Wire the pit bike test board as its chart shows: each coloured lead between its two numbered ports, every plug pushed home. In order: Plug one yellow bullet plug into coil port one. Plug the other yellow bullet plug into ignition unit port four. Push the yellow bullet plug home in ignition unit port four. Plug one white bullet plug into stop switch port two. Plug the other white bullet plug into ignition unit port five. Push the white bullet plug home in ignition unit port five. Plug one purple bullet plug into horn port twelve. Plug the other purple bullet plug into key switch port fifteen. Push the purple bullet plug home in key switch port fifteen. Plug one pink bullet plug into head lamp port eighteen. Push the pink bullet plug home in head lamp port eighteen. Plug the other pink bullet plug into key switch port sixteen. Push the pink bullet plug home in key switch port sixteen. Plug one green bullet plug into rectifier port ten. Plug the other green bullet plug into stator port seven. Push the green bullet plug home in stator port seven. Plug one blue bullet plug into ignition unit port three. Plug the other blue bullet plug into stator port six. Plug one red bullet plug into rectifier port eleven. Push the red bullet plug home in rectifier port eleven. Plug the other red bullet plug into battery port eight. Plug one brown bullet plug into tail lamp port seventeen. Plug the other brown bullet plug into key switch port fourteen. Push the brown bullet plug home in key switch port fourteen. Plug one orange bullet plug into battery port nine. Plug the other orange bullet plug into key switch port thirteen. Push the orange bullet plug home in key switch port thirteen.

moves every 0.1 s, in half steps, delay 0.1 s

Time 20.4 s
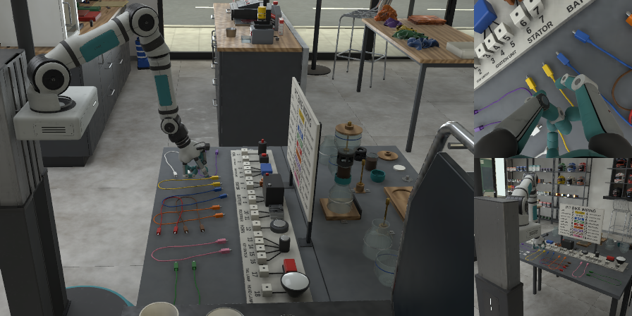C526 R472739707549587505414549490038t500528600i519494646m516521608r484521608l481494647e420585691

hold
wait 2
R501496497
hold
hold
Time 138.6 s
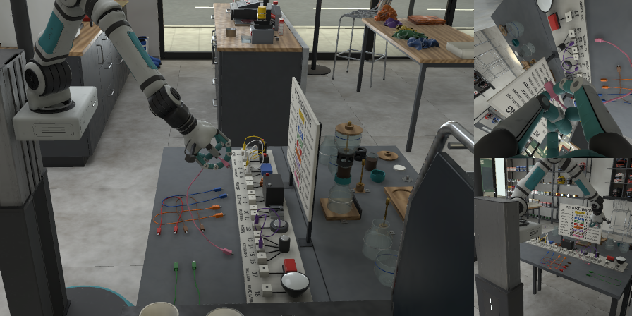C526 R494661582562577516468507594038t500528600i512498642m516521608r484521608l488498643e392550618

R502410489518534505500
R499416496517530503500
R498418501516530502500
R497420502516530502500
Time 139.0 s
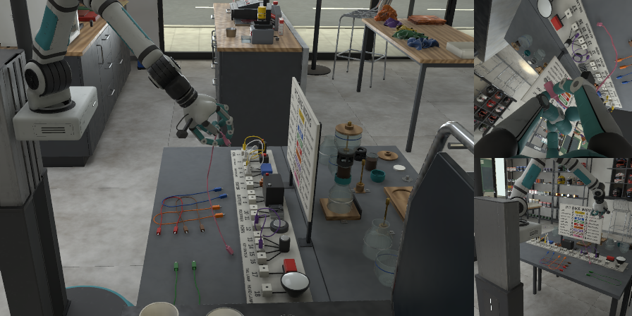C526 R495640579563577510495491599038t500528599i512498642m516521608r484521608l488498643e383543626

R493418504514530500500
R486416504516532499500
R470422505519534497500
R452438508524536496500
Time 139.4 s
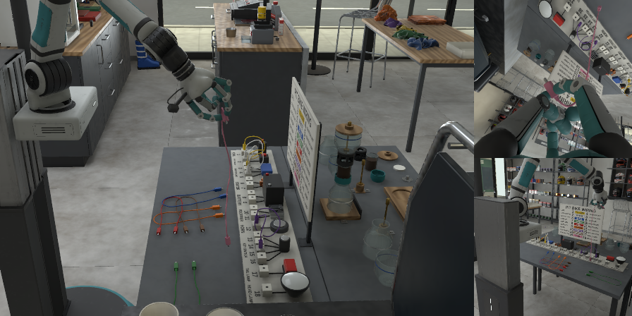C526 R493624580564576505516481597038t500528600i512498642m516521608r484521608l488498643e376539631

R439486509530540502500
R435536510534540508500
R438576508538536511500
R444598506538532511500
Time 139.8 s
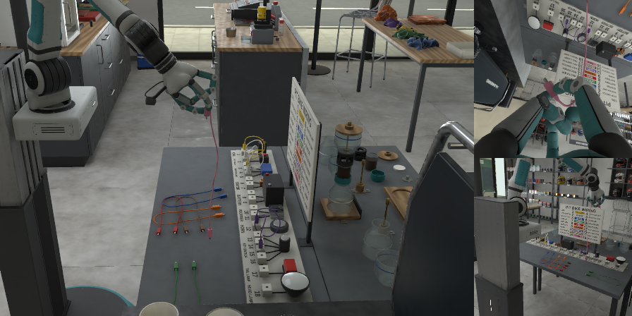C526 R480625582563577503544461581038t500528599i512498642m516521608r484521608l488498643e367536637

R457612504534524508500
R473616499530518506500
R498616487526514502500
R524610475522514500500
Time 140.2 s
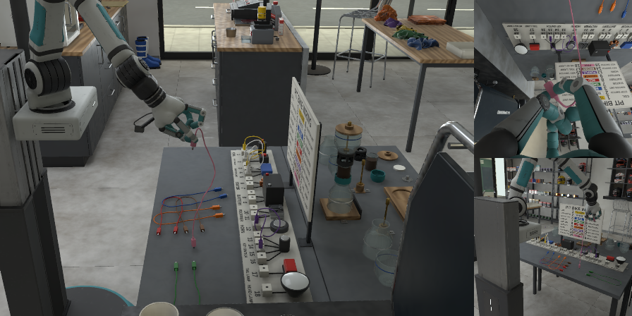C526 R472650582560579513559445560038t500528600i512498642m516521608r484521608l488498643e372538630

R546602460518514498500
R561598450514514493500
R567594446513514491500
R569592445511514491500
